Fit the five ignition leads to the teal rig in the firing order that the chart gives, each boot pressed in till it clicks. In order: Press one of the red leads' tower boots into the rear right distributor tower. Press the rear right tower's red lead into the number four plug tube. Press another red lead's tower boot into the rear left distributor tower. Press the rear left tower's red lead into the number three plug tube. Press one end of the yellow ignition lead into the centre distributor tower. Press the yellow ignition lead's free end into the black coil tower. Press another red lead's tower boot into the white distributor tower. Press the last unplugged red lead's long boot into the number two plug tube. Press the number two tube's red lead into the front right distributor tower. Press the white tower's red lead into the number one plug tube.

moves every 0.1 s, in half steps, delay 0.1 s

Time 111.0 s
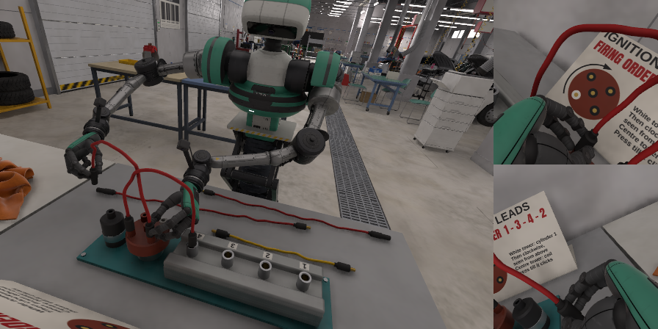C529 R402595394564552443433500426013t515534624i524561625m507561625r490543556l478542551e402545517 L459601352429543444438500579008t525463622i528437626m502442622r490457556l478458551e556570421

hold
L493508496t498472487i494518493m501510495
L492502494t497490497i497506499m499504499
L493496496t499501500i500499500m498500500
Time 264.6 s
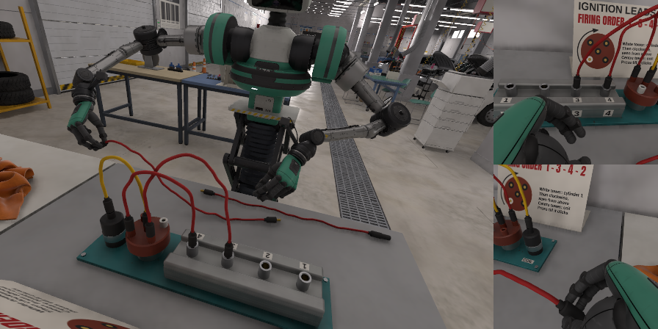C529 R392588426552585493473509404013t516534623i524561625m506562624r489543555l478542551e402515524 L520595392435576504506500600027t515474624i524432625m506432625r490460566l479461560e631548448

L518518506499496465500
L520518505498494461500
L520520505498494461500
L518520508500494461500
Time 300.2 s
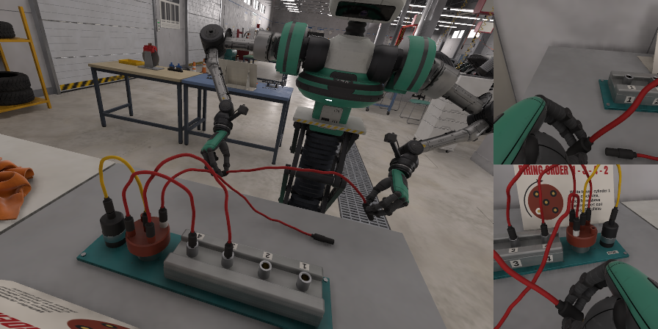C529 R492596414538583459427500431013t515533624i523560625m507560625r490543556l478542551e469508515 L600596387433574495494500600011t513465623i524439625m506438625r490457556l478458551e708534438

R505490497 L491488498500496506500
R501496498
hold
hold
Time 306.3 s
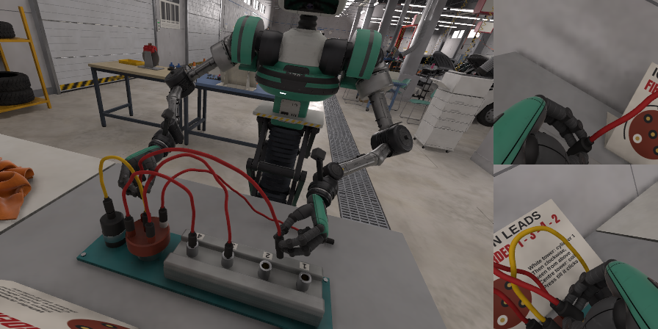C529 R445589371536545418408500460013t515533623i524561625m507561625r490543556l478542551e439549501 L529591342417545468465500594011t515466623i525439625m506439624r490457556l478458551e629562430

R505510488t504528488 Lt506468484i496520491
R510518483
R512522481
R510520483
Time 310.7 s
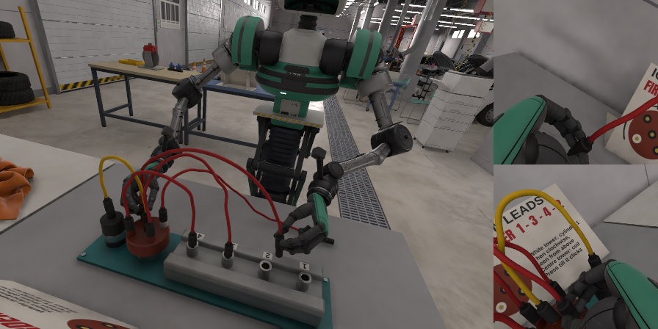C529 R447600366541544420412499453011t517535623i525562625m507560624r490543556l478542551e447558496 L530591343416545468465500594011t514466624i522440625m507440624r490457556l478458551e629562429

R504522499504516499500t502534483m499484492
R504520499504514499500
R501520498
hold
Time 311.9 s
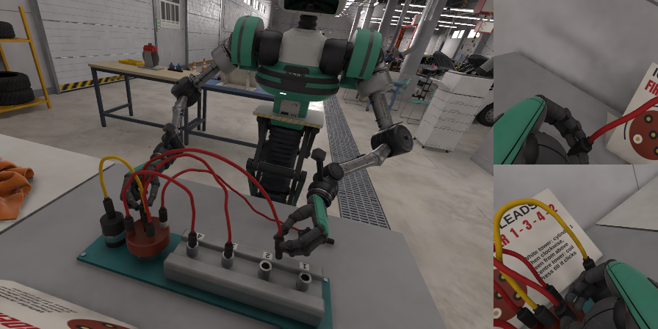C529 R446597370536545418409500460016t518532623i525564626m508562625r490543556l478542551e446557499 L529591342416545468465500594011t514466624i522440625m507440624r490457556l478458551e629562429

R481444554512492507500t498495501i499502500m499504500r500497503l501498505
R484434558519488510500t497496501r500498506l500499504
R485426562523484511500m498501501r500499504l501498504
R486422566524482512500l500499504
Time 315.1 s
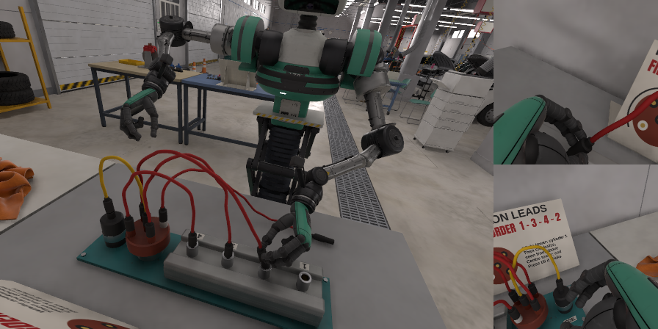C529 R439564400539575447420500440025t515527624i524567626m506567625r490540566l479539560e428504521 L521599340421554471465500594011t514466623i523440625m508439624r490457556l478458551e618562425

L509506502496500507500
L513508503496500509500
L516508504496500509500t505467484
L515510502496500509500
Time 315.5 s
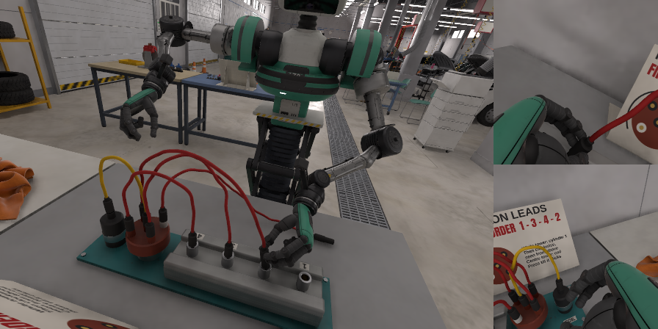C529 R439564400539575447420500440025t515527624i524567626m506567625r490540566l479539560e428504521 L523599340419550469465500594011t515466623i524440625m508440625r490457556l478458551e619563428

L513510503498500507500
L509510502499500504500e504504507
L504510499t504468485i497517493m498513494e500502502
L501514498e496504501
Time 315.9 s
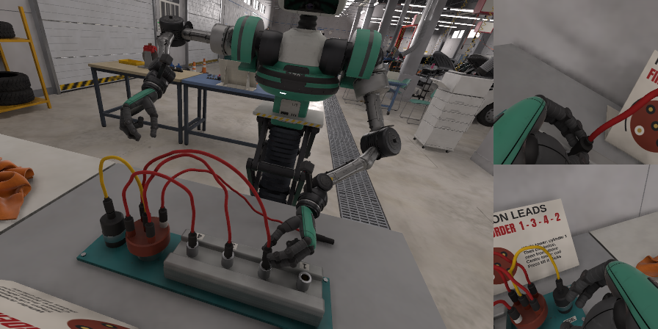C529 R439564400539575447420500440025t515527624i524567626m506567625r490540566l479539560e428504521 L524600341416545469465500594011t515466624i524440625m508440625r490457556l478458551e621565430

L502518500e495506503
L502520500e493504504
L502518500t504469486e493504504
L502518501e495504503
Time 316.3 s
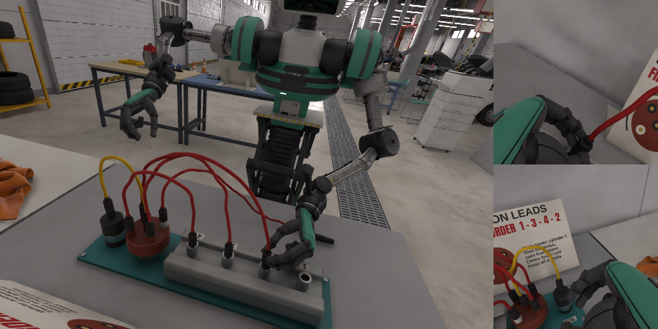C529 R439564400539575447420500440025t515527624i524567626m506567625r490540566l479539560e428504521 L524601340416545469465500594011t516466624i524439625m508440625r490457556l478458551e620566431

L502516501501498498500t503468484m498514493e497504503
Le499502502
hold
Lt502467484i497519492m498515493
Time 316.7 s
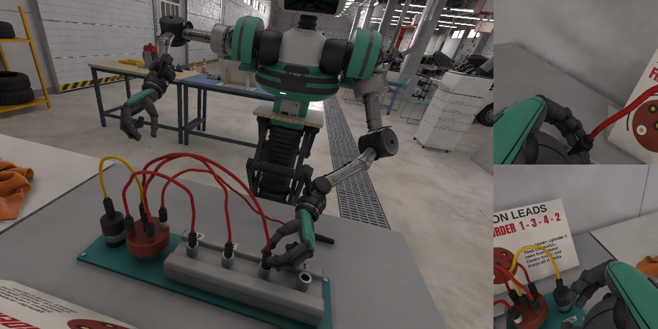C529 R439564400539575447420500440025t515527624i524567626m506567625r490540566l479539560e428504521 L524602340416544468465500593011t517465623i524439625m508440625r490457556l478458551e619566431

Lt502466483i497520491m497515492
L502518500501504498500
L502522500501508498500
L501526498501510498500
L501528498501508498500t501465482i494521491m501516492
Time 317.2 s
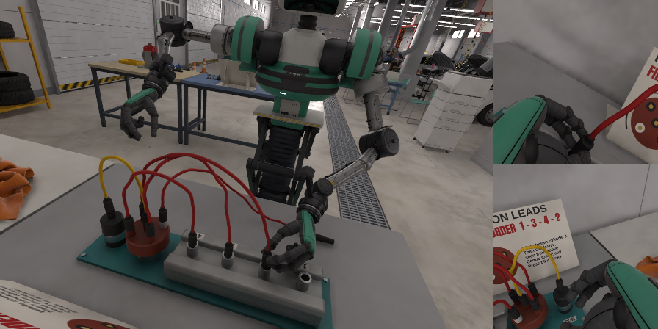C529 R439564401539575447420500440025t515527624i524567626m506567625r490540566l479539560e428504521 L524602340415544471468501595011t518466623i527439625m505440624r490457556l478458551e620565431

L500532502503494497500t500464481
L497534505503480497500t501463480i494519492m499517491
L497530505503474497500m497517491
L497526505501478498500t501465481
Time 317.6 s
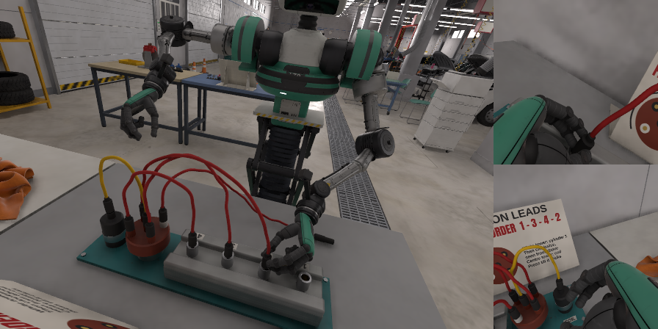C529 R439564401539575447420500440025t515527624i524567626m506567625r490540566l479539560e428504521 L524604340417544466462501593011t519465623i526438625m505440624r490457556l478458551e618567433

L500530502503496497500t503464481i495520492
L501528498503516497500t503463480i495521491
L503528497505518497500
Lt503463479i496523491m500519490
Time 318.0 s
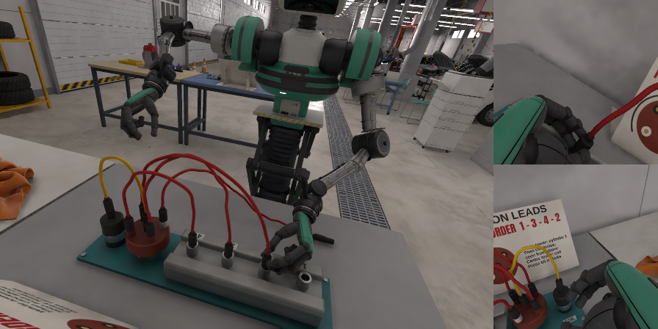C529 R439564401539575447420499440025t515527624i524567626m506567625r490540566l479539560e428504521 L524604340417544466463502593010t519464623i525437625m505439624r490457556l478458551e616569434

L500528500
Li494522491
L498518499t499470486i493517493m496515492
L498506499t498489496i498506498m498505498
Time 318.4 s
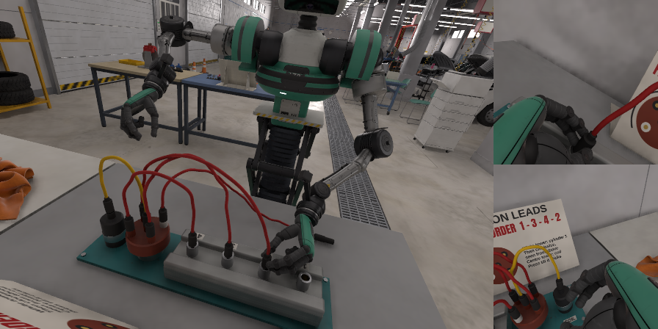C529 R439564401539575447420500440025t515527624i524567626m506567625r490540566l479539560e428504521 L525605340416544468464501593011t522464623i526438625m510439624r490457556l478458551e617568433

L498496500t499501500i503500500m499500500
L505490503t500502500i502499500m500499500e516492492
L514484505t500502500i501499500m500498500e526490495
L530476513500502500500t500501500i500498500m500497500e543486497
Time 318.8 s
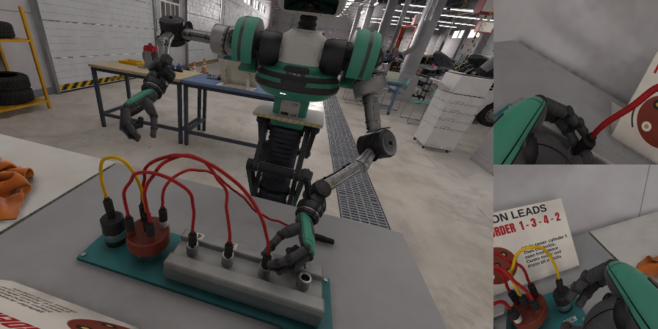C529 R439565400539575447420500440025t515527624i524567626m506567625r490540566l479539560e428504521 L525604341417546468465500593015t521467623i529436626m509438625r490457556l478458551e619567432

L547470521501504496500t499505500i499495499m500494500r500501501l500501501
L559466528503510489500t497508501i498494500m499493501r500503503
L566464533504516483500t496507501i497495500m498495501r500502506l500502505
L570466538507520478500t496505501i497498500l500501504
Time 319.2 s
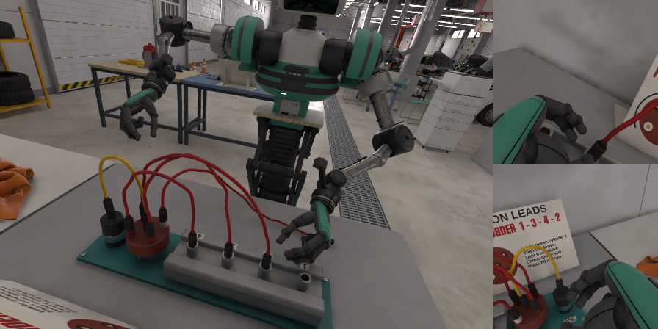C529 R439564400539575447420500440025t515527624i524567626m506567625r490540566l479539560e428504521 L535598346418550473469501595027t519473624i527431625m509431625r490460558l478459552e631562432

L568472540508522473500t497502500r500500503l501502504e590410481
L560482542507522471500t498501500i499500500m499499500r500500502l501501503
L552494542507522469500i499500500r500500502
L544502542507522469500r500500502
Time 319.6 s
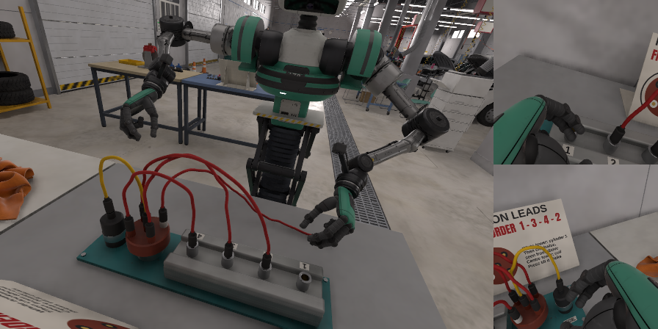C529 R439564400539575447420500440025t515527624i524567626m506567625r490540566l479539560e428504521 L549594354426566486482501598031t516476624i524429625m507430626r490460563l479462557e649546429

L541506541506522467500r500500502l500500502
L540508541504522468500r500500502
L538508542502520468500r500500502
L537508540500520469500
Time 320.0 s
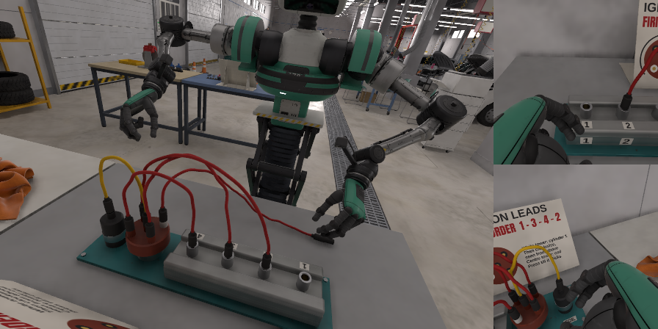C529 R439565400539575447420500440025t515527624i524567626m506567625r490540566l479539560e428504521 L558596363441581498497501600032t515477624i524429625m506429626r490460565l479462559e657536429

L535508539500520467500l500499500
L530510536500518467500
L522512531500516467500
L517516525497514466500
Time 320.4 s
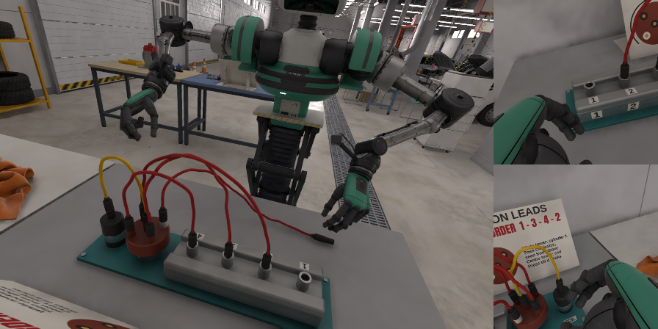C529 R439564400539575447420500440025t515527624i524567626m506567625r490540566l479539560e428504521 L566598371461592503510501599032t515477624i524429625m506429626r490460566l478461559e661530430

L511518520495514466500
L508518516495512466500
L508518516495512466500e483506482
L509518518493512465500e483506482
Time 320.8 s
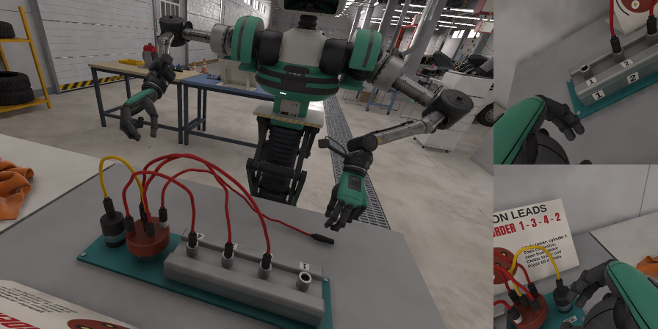C529 R439564400539575447420500440025t515527624i524567626m506567625r490540566l479539560e428504521 L569602375485599503520500598032t515477624i524429625m506429626r490460566l478461559e659531429

L511518518491512465500
L509522518492510469500
L506526517495508472500
L505524511496506483500
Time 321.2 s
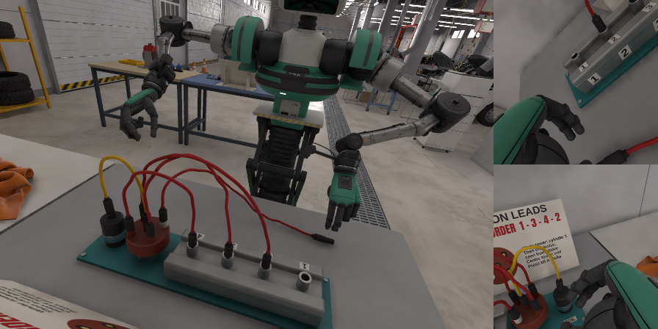C529 R439564400539575447420500440025t515527624i524567626m506567625r490540566l479539560e428504521 L572607379508600497528501596032t515477624i524429625m506429626r490460566l478461559e655533425

L503520505498504490500
L502512501
hold
hold
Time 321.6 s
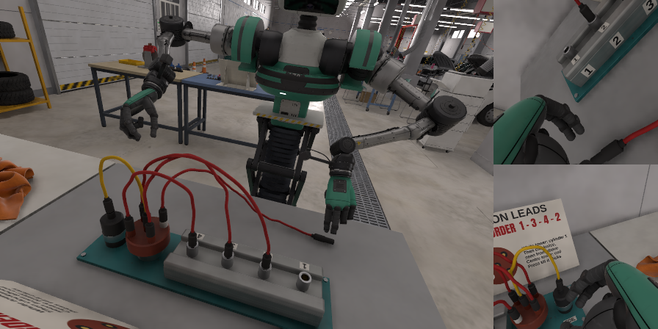C529 R439564400539575447420500440025t515527624i524567626m506567625r490540566l479539560e428504521 L573610380514599495530500595032t515477624i524429625m506429626r490460566l478461559e653535425

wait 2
L496508501
L491518504
L484532510500502500500
L481542513
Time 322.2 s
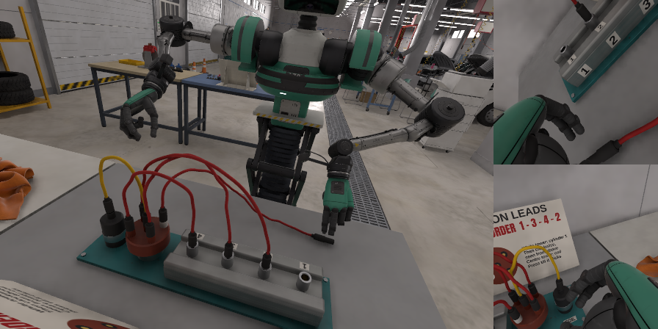C529 R439564400539575447420500440025t515527624i524567626m506567625r490540566l479539560e428504521 L572613380514599495531500595032t515477624i524429625m506429626r490460566l478461559e652537424

L482544511500502500500
L491538506
L499534502
L502530500
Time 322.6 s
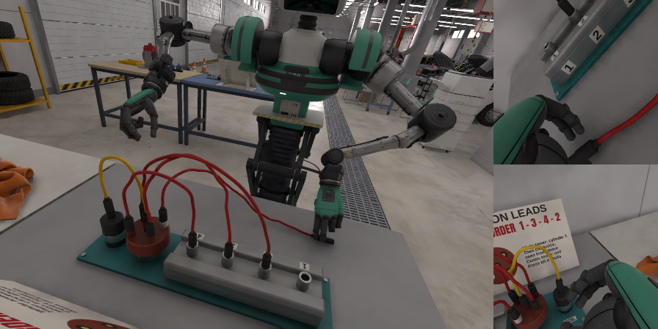C529 R439565400539575447420500440025t515527624i524567626m506567625r490540566l479539560e428504521 L569621382514599495532500595032t515477624i524429625m506429626r490460566l478461559e648541424

L502522500
L502514500
L502506500
hold
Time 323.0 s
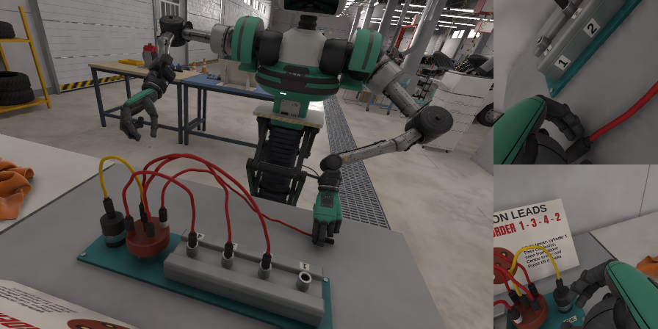C529 R439564400539575447420500440025t515527624i524567626m506567625r490540566l479539560e428504521 L569625382514599495532500595031t515477624i524430625m506429626r490460566l478461559e647543425

hold
Lt500495500i500504500m500506499
Lt500489500i500510500m500512499
Lt500489500i500511500m500511500
Lt500497499i500502500m500501500
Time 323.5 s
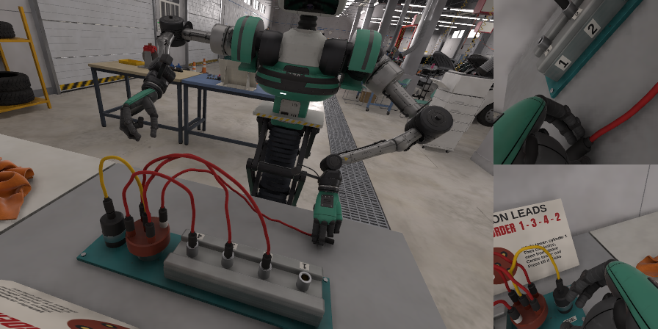C529 R439564400539575447420500440025t515527624i524567626m506567625r490540566l479539560e428504521 L569625382514599495532501595018t515470624i524435625m506438625r490460566l478461559e647543425

Lt501483494i499505498m499507496r500500498l501500499
Lt504468485i498513495m499515492r500500497l501500497
Lt505461479i497519492m499520489r500500497
Lr500500497l501500497
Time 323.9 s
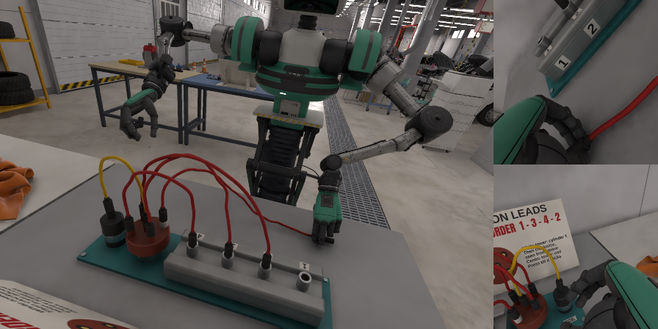C529 R439565400539575447420500440025t515527624i524567626m506567625r490540566l479539560e428504521 L569625382514599495532501595012t516465623i524437625m507438625r490460564l479461557e647543425

Lt504462480i497521491m497522489r500500497
Lr500500497l500500498
Lt504462479i496520492r500500497l500500498
hold
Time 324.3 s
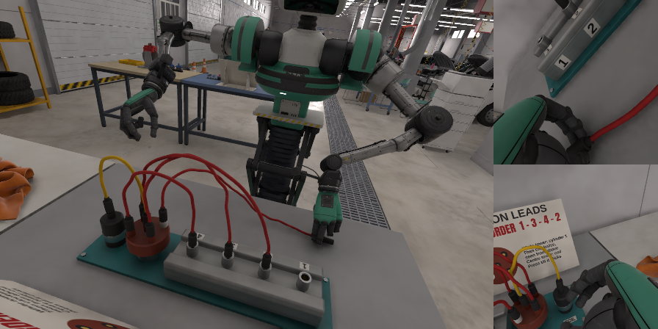C529 R439564400539575447420500440025t515527624i524567626m506567625r490540566l479539560e428504521 L569625382514599495532500595012t516466623i525439624m510439624r490460560l479461555e647543425

Li496518493r500499497l500499498
hold
hold
L502490500501500504500t506461478r499499499l500499499
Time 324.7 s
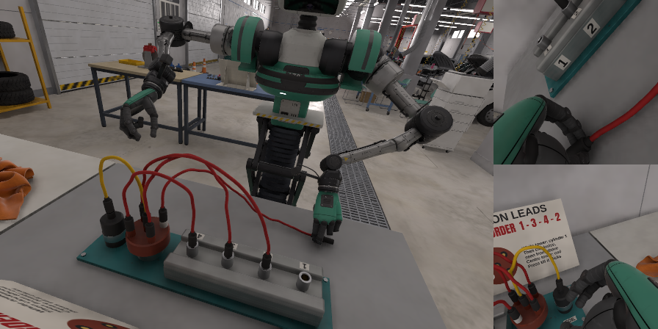C529 R439564400539575447420500440025t515527624i524567626m506567625r490540566l479539560e428504521 L569625382514599495532500595012t516466623i523439624m510439624r491459557l479460552e647543425

L502476500502500508500e514480498
L503458495504500515500
L502446493508498523500m495522488r500499499l500499499
L502442485509496529500
